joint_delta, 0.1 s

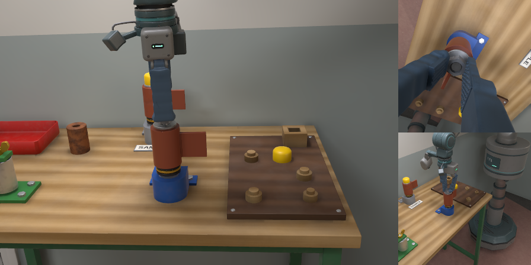R joints -15 62 56 0 62 170, 734 194 145, 0 0 -100, 44 -90 0, 23. Torso joints 330. Camera 424 831 399, 33 -86 -39, -94 -34 -5

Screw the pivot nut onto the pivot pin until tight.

R501503495501505498515
